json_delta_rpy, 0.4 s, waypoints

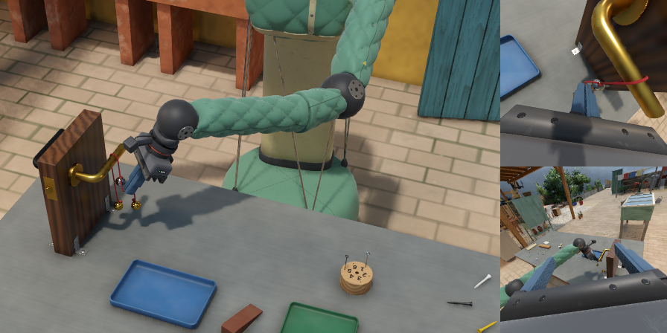R 622 -362 533, 89 41 -22, 43 -90 4, 110. L 984 -256 137, 20 -50 -84, -82 -56 14, 1. Camera 2220 232 1277, -76 -13 -63, -19 98 2

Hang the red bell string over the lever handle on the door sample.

{"right": {"position": {"x": 0.1, "y": -0.1, "z": -0.1}}, "left": {"position": {"x": 0.3, "y": 0.6, "z": -0.1}, "rotation": {"roll": 0.0, "pitch": 0.0, "yaw": 0.1}, "grip": 0.29}}
